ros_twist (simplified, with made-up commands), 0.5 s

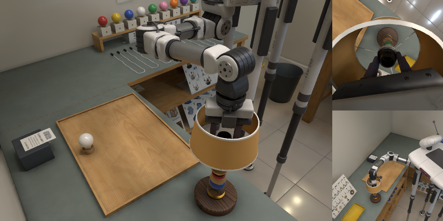R 368 538 269, 0 1 -100, -96 27 0, 48. Base. Camera 580 1016 762, -10 -78 -61, -99 14 -3

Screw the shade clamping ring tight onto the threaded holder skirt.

twist: {linear: {x: -0.001, y: 0.002, z: -0.003}, angular: {x: 0.00, y: 0.03, z: -2.09}}
gripper: {position: 0.038}
cmd_vel: {linear: {x: 0.000, y: 0.000}, angular: {z: 0.000}}
